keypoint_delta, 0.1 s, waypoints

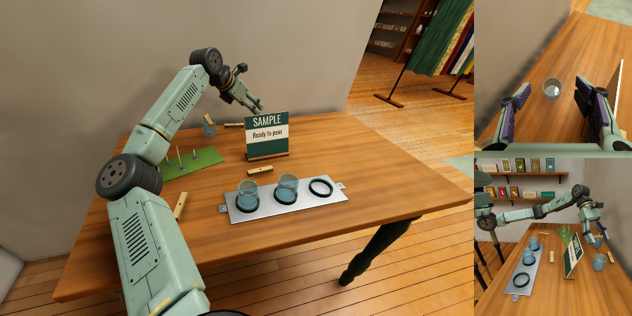R 48 303 684, 54 71 45, 65 -1 -76, 78. Base. Camera 1289, 0 63 78, 100 0 0

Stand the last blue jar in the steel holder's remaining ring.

R503534503492501502496503506 B499500500
